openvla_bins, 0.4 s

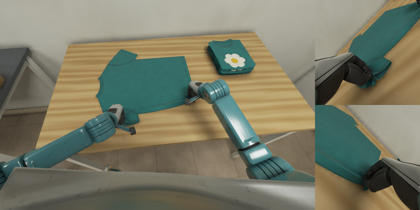R 164 -34 700, 0 51 86, -11 -86 50, 0, tips 16 43 122, 22 54 125, 5 52 123. L -158 70 638, 1 49 87, 11 86 -49, 0, tips 18 -47 121, 22 -56 126, 5 -52 123. Base. Camera 1401, 0 -51 -86

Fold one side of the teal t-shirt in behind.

128 124 125 122 128 128 0 128 128 128 128 128 128 128 128 128 128 123 121 123 128 128 0 128 128 128 128 128 128 128 128 128 128 128 128
